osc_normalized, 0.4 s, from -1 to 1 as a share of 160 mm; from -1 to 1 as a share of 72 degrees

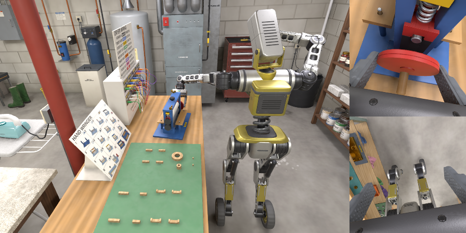R 396 -80 361, 0 0 -100, 0 -100 0, 110. L 319 515 79, -70 10 -71, 14 99 0, 89. Base. Camera -1138 392 833, 86 9 -50, 8 -100 -4

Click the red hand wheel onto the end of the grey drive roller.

[0.000, 0.000, 0.000, 0.000, 0.000, 0.000, -1.00, -0.045, 0.005, 0.007, 0.000, 0.000, 0.000, -0.41, 0.000, 0.000, 0.000]
